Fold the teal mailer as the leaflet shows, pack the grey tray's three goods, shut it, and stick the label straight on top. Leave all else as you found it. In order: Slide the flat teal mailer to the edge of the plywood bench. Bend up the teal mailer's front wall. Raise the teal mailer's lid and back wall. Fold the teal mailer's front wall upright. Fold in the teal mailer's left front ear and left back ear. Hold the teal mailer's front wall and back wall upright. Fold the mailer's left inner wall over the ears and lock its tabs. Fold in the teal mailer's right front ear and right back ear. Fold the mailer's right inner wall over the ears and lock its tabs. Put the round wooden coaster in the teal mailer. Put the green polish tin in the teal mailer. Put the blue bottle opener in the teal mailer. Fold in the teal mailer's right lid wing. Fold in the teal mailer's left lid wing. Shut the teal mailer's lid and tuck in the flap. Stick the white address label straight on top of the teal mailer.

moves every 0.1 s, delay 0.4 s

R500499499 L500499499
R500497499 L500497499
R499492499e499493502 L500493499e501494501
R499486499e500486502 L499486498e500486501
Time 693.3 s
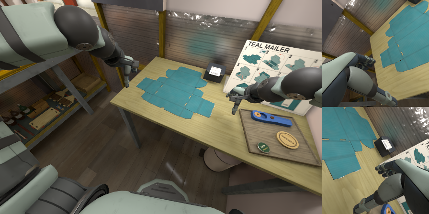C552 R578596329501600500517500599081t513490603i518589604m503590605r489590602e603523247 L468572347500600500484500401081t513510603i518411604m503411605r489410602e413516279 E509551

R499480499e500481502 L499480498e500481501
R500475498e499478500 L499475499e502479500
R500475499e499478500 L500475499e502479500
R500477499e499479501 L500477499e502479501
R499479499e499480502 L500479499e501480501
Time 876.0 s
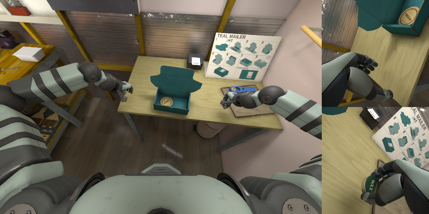C559 R590637339500600501519500598039t512513604i518563606m504566605r490561602e621567259 L451627348483598497454489412060t512497604i518424605m504424605r490424602e396557289 E500558

R466494500500482500500t502521496i500489498
R464495502500485500500
R460497505500488500500
R454499511500493500500e478501536
R450500516
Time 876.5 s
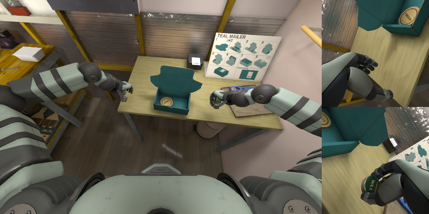C559 R573634339500600501487499599039t512513604i518563606m504566605r490561602e619566263 L451627348483598497454489412060t512497604i518424605m504424605r490424602e396557289 E500558

R448502517
R449502517
R458501513
R470500509
R484500504
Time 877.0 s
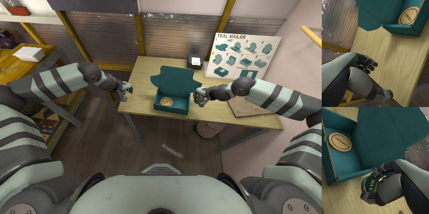C559 R550633345499600500469499595039t513513604i518563606m504566605r490561602e609565279 L451627348483598497454489412060t512497604i518424605m504424605r490424602e396557289 E500558

hold
R501499499
hold
hold
hold
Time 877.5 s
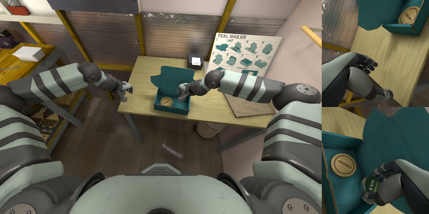C559 R530634352500600501470499595039t513513604i518563606m504566605r490561602e594563294 L451627348483598497454489412060t512497604i518424605m504424605r490424602e396557289 E500558

R501499499
hold
hold
hold
R501514501e499513502
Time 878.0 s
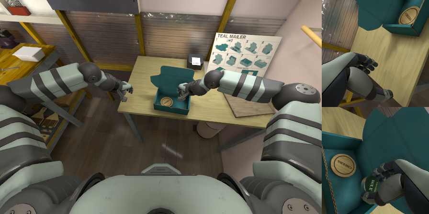C559 R530634352500600501470499595039t513513604i518563606m504566605r490561602e594563294 L451627348483598497454489412060t512497604i518424605m504424605r490424602e396557289 E500558

R502528503
R502534504
R501534503
R501532501
R501528500
R500521499
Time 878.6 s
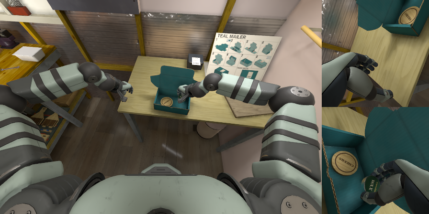C559 R531640353500600501470499595039t513513604i518563606m504566605r490561602e594568294 L451627348483598497454489412060t512497604i518424605m504424605r490424602e396557289 E500558

R500513498
R500506499
hold
hold
hold
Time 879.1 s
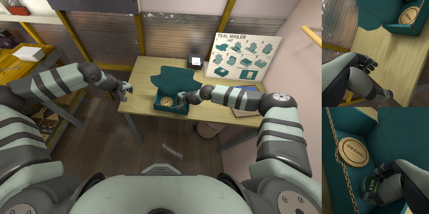C559 R531657354500600501469499595039t513513604i518563606m504566605r490561602e592576295 L451627348483598497454489412060t512497604i518424605m504424605r490424602e396557289 E500558

Rt501511499i499494499m500496499r500499500
Rt500501500i500499500m500499500r500499500
Rt500499500i500501500m500501500r500501500
hold
Ri500501500m500502500r500502500
Rt500499500i500501500r500502500
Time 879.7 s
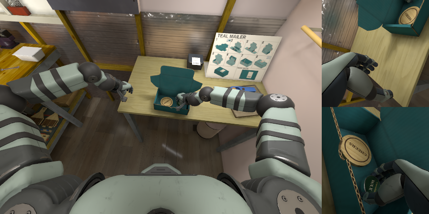C559 R531658354500600501469499595041t513512605i518564606m504566605r490560602e591577295 L451627348483598497454489412060t512497604i518424605m504424605r490424602e396557289 E500558

Rt500495500i500506500m500505500r500505500
Rt500494500i500508500m500506500r500510500
Rt500496500m500504500r500509500
Rm500501500
Ri499500500
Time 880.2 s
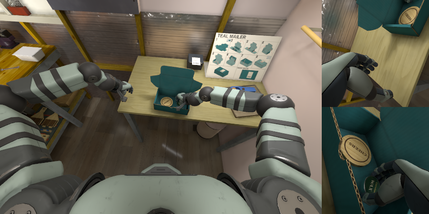C559 R531658354500600501469499595044t513510605i518566606m504569605r490563602e591577295 L451627348483598497454489412060t512497604i518424605m504424605r490424602e396557289 E500558

hold
Rt500501500
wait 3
R500494499
R500485498e503496499
R500474498e505492498
R501464496e505482499
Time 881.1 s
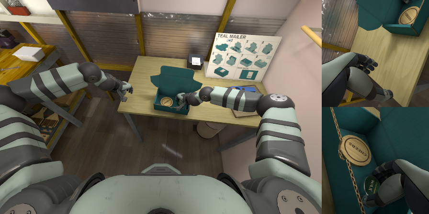C559 R531658354500600501469499595054t513506605i517572606m504573606r490573602e591577295 L451627348483598497454489412060t512497604i518424605m504424605r490424602e396557289 E500558

R505458494e508477497
R513458490
R526467487
R540481483
R549490481
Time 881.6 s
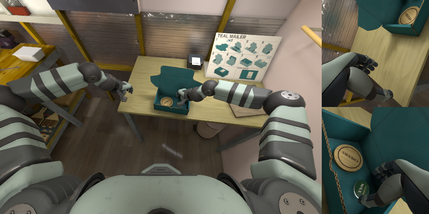C559 R532643353499600501469499595054t513506605i517572606m504573606r490573602e595569293 L451627348483598497454489412060t512497604i518424605m504424605r490424602e396557289 E500558

R552493482
R552495487500501500500e529505461
R552499494500503500500
R552502502500505500500
R552503507500505500500
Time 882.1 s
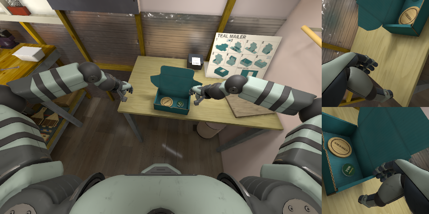C559 R553632344499600501470499595054t513506605i517572606m504573606r490573602e611564277 L451627348483598497454489412060t512497604i518424605m504424605r490424602e396557289 E500558

R552505509500505500500
R553505509500506500500
R553504509500506499500
R552504509500506499500
R551504509500505500500
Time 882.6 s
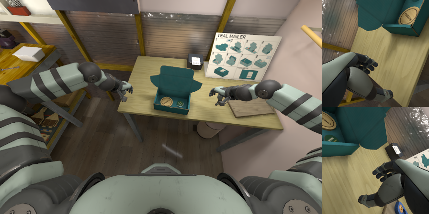C559 R579633345499600501476499597054t513506605i517572606m504573606r490573602e619566264 L451627348483598497454489412060t512497604i518424605m504424605r490424602e396557289 E500558

R552504509501505500500
R552504508501506500500
R552504508500506500500e494506513
R551504509500506499500
R548505508500505499500
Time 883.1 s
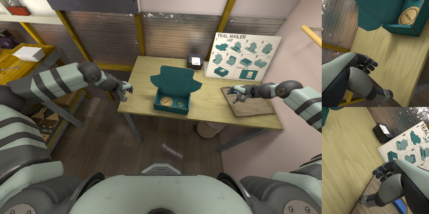C559 R609636350499600500487499599054t513506605i517572606m504573606r490573602e621567259 L451627348483598497454489412060t512497604i518424605m504424605r490424602e396557289 E500558

R540503507500504500500
R528501504500504500500
R516500501
R506499499
hold
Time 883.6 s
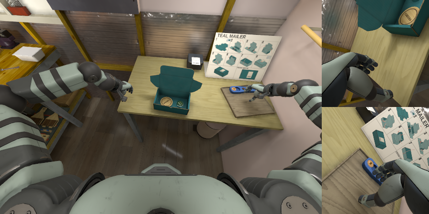C559 R637639354499600501497499600054t513506605i517572606m504573606r490573602e617568266 L451627348483598497454489412060t512497604i518424605m504424605r490424602e395557289 E500558

hold
hold
hold
hold
R498499499
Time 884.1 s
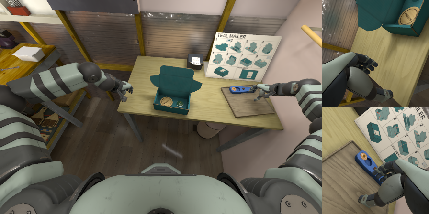C559 R643639355499600501499499600054t513506605i517572606m504573606r490573602e614570272 L451627348483598497454489412060t512497604i518424605m504424605r490424602e395557289 E500558

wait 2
R498498498 B503500500
B512499500
B525497500
B535496499
B540496499
B539497500
B533497500
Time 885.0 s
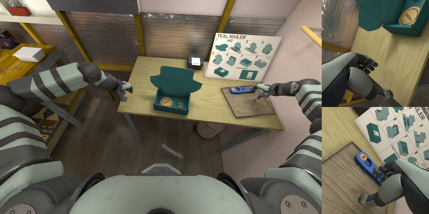C558 R643639356499600501499499600054t513506605i517572606m504573606r490573602e615570273 L451626349483598497454489412060t512497604i518424605m504424605r490424602e396557291 E500558

B523498500
B511499500
hold
hold
hold
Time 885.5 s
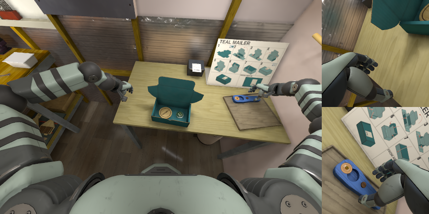C559 R643640354499600500499500600054t513506605i517572606m504573606r490573602e615569269 L450627347483598496454488412060t512497604i518424605m504424605r490424602e395557288 E500558

hold
hold
hold
hold
hold
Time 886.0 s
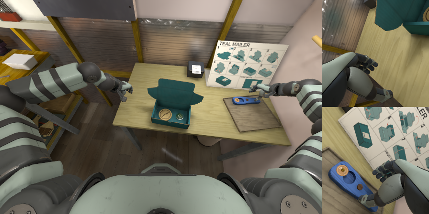C559 R643639355499600501499499600054t513506605i517572606m504573606r490573602e615570272 L451626348483598497454489412060t512497604i518424605m504424605r490424602e395557290 E500558

R504510500t500501500i500499500m500499500 L499499498
R509523504500501499500t500505500
R509527505t500501500i500501500
R506525503500501500500i500500499
R502522500500501500500
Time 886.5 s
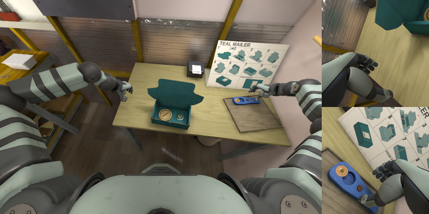C559 R643640355499600501499499600054t513506605i517572606m504573606r490573602e614571273 L451627348483598497454489412060t512497604i518424605m504424605r490424602e396557289 E500558

R499518498i500499500
R498509497
hold
R498499498
hold
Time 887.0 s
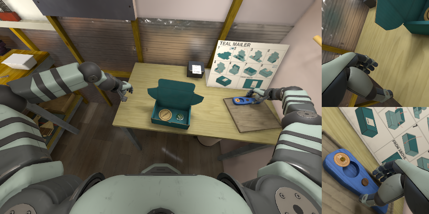C559 R647653357499600500501500600052t513508605i517572605m504572606r490573602e606580280 L451627348483598497454489412060t512497604i518424605m504424605r490424602e396557289 E500558

hold
hold
hold
R498497497
hold
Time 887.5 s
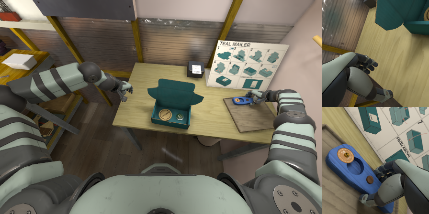C559 R647656357500600500501500600052t513508605i517571605m504572606r490573602e605583282 L451627348483598497454489412060t512497604i518424605m504424605r490424602e396557289 E500558

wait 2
Rt500502500i500499500m500498500r500499500
Rt500505500i500495500m500495500r500495500
Rt500508500i500492500m500492500r500492500
Rt500510500i500490500m500490500r500490500
Rt500499500i500501500m500489500r500489500
Rt500509499i500496499m500499499r500497500
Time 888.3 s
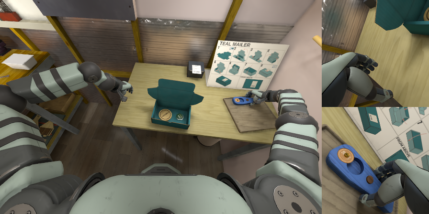C559 R647655357500600500501500600051t513508605i517571605m504572606r490572602e606583281 L451627348483598497454489412060t512497604i518424605m504424605r490424602e396557289 E500558

Rt501521496i500491498m500499498r500498499
Rt501530493i500487498m500498498r500502500
Rt501527494m500495499r500496499
Rt501527493i500483497m500492498r500496499
hold
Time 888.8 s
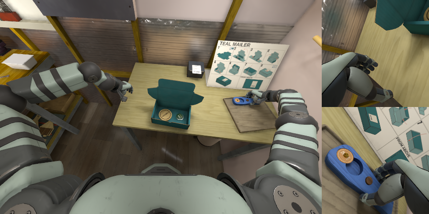C559 R647655357500600500501500600043t513509605i517566605m503563606r489561603e606583281 L451627348483598497454489412060t512497604i518424605m504424605r490424602e396557289 E500558

hold
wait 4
R498482498
R496468497
R489468490500502500500
R481475484e524482466
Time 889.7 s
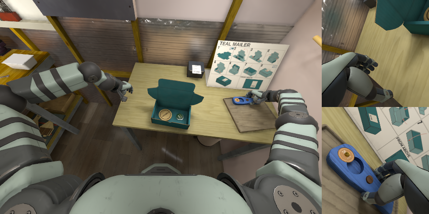C559 R647655357500600500501500600040t513513605i518566605m503564605r489564602e606583281 L451627348483598497454489412060t512497604i518424605m504424605r490424602e396557289 E500558

R476479480500502500500
R469484476500504500500
R461487471500505500500
R457489468500504500500
R456490467500504501500
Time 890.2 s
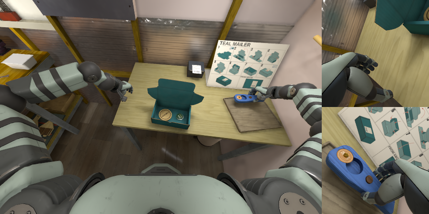C559 R642642353500600500503500600040t513513605i518566605m503564605r489564602e615571270 L451626348483598497454489412060t512497604i518424605m504424605r490424602e395557289 E500558

R457490467500505501500
R457490467500505500500
R457491468499505500500
R456491469499504501500
R453493474500503501500
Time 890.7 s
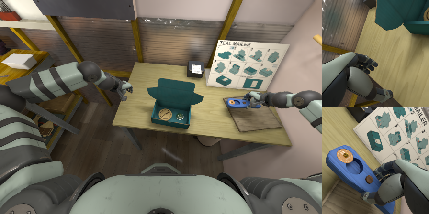C559 R621636337500600500513500599040t513513605i518566605m503564605r489564602e624568248 L451626348483598497454489412060t512497604i518424605m504424605r490424602e396557289 E500558

R450494479
R448496484
R448497487499500500500
R447498490
R446498494
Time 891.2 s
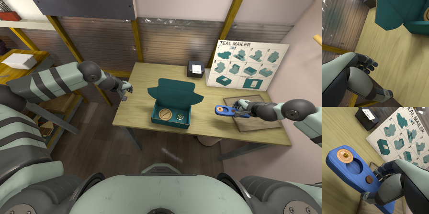C559 R594632321500600501521499598040t513513605i518566605m503564605r489564602e625568241 L451626348483598497454489412060t512497604i518424605m504424605r490424602e396557290 E500558

R446499500
R447500506e454473570
R448501510e443463563
R448501511e435462553
R448501511e431466541
